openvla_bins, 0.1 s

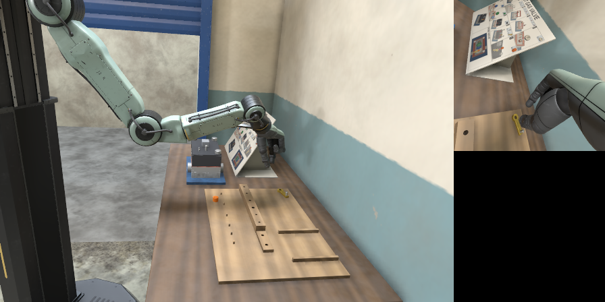R 164 38 1167, 13 94 31, 55 -33 77, 10, tips 20 35 149, 21 76 150, 8 52 90, -13 49 80. Base. Camera 1343, 7 -94 -32

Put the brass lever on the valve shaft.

138 137 125 129 122 125 0 128 128 128 128 128 128 128 128 128 128 128 128 128 128 128
